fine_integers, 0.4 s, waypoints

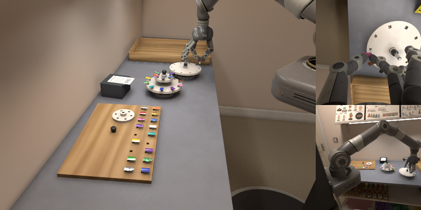R 716 -217 118, -3 -3 -100, 73 68 -4, 3, tips 0 -15 176, 30 100 174, 0 11 178, -30 100 174. Base. Camera -113 880 580, 63 -59 -50, -67 -74 2
71647,-21699,11797,-12469,-28665,611,280,0,-1478,17594,3034,10033,17410,0,1132,17821,-3034,9975,17359,0,0,0

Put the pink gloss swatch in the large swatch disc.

71622,-21578,8653,-12344,-28720,613,0,0,-862,17353,3034,10026,17416,0,355,17495,-3034,9971,17359,2,0,2
